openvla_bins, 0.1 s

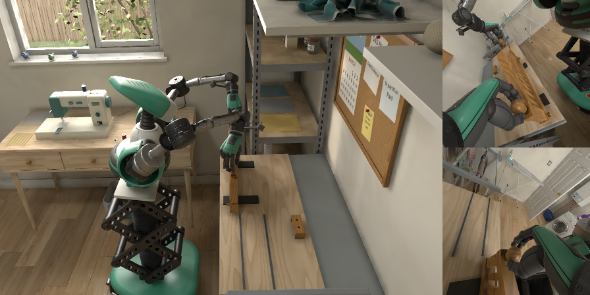R 55 83 1639, 4 86 51, -48 46 -75, 29, tips 16 26 124, 24 69 126, 6 70 126, -10 43 56, -22 42 51. L 52 -146 2022, 2 86 52, -7 -51 86, 26, tips 15 -25 124, 23 -66 125, 5 -67 125, -10 -42 56, -22 -42 51. Base. Camera 1185, -3 -85 -52

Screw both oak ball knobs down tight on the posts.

127 127 128 129 114 121 40 126 123 129 129 130 129 128 130 129 128 128 128 128 128 128 128 127 128 128 116 121 34 128 134 129 128 127 129 128 127 129 128 128 128 128 128 128 128 128 128
